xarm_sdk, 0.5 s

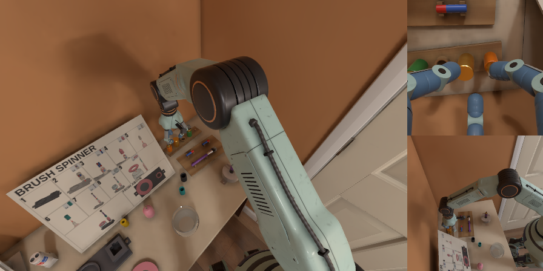R 569 175 119, 2 -1 -100, 11 99 0, 35, tips 0 -25 147, 22 12 146, -22 13 146. Base. Camera 47 189 728, 62 -18 -77, -28 -96 0
arm.set_servo_cartesian([568.9, 174.8, 119.5, -179.8, 1.3, 173.4])
arm.set_gripper_position(207)
arm.move_thumb(0.0, -25.4, 146.6)
arm.move_index(22.1, 12.2, 146.2)
arm.move_middle(-21.8, 13.0, 146.3)
base.move(0.0, 0.0, 0.0)

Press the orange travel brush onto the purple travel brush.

arm.set_servo_cartesian([587.8, 195.9, 113.6, -179.8, 0.6, 173.3])
arm.set_gripper_position(209)
arm.move_thumb(0.0, -25.5, 146.6)
arm.move_index(22.2, 12.3, 146.1)
arm.move_middle(-21.5, 12.5, 146.2)
base.move(-0.1, 0.1, 0.0)
